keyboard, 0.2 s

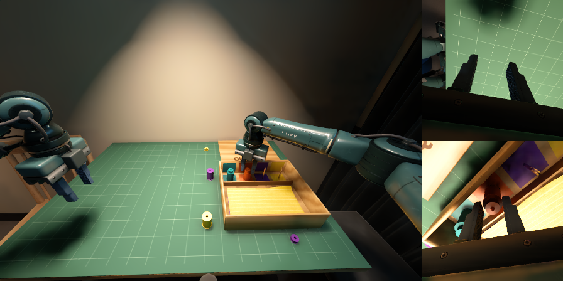R 150 396 431, 0 100 0, 87 0 -49, 30. L -340 293 249, 0 100 -1, -3 1 100, 44. Base. Head -1 31. Camera 1259, 0 52 86, 100 0 0

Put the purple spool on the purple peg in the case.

R> r8
